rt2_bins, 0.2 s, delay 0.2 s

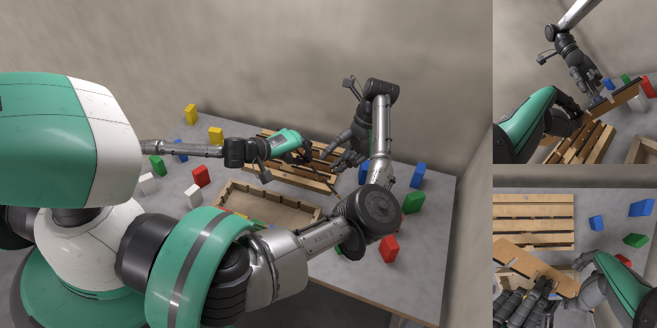R 510 -263 173, -65 54 -54, 41 -35 -84, 62, tips 15 8 124, 24 85 126, 6 86 126, -10 40 66, -21 39 60. L 501 -196 167, 39 -35 -85, -69 50 -52, 2, tips 15 -38 124, 24 -54 126, 6 -55 125, -10 -43 56, -22 -42 51. Base. Camera -146 -391 882, 59 34 -73, 42 -90 -8

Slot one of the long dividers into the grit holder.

0 133 122 129 117 113 135 89 128 128 128 128 128 128 128 128 128 128 128 128 128 128 128 128 128 128 128 128 128 254 128 128 128 128 128 128 128 128 128 128 128 128 128 128 128 128 128 128
